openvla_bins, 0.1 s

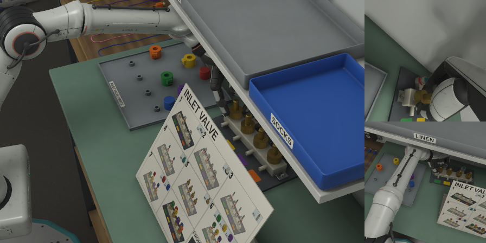R 149 -36 1610, 8 95 31, 100 -8 0, 15, tips 21 40 176, 21 90 178, 10 63 91, -14 58 81, -31 58 73. Base. Camera 1130, -3 -74 -68

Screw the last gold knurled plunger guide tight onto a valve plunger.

129 128 128 129 145 142 1 128 128 128 128 128 128 128 128 128 128 128 128 128 128 128 128 128 128
